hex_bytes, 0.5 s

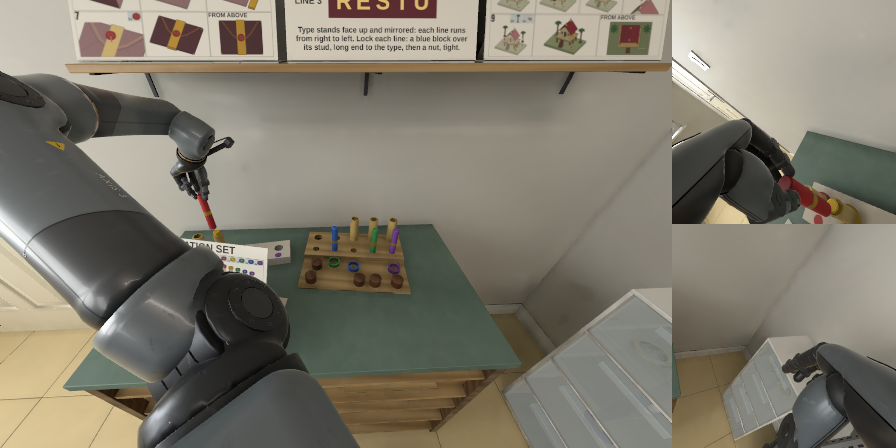R 515 205 55, 0 100 0, 79 0 61, 96, tips 17 -13 122, 29 106 123, 6 107 125, -18 107 121. L -415 342 604, -1 100 -1, 88 1 -48, 14, tips 17 -30 124, 25 -61 125, 6 -61 124, -14 -43 57. Base. Head 52 37. Camera 635, 0 60 80, 100 0 0

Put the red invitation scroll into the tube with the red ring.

80080080080080080000080080080080080080080080080080080080066558D8F18077F6802FFF8067F27F680080080080080D7F8800800800800800800800800
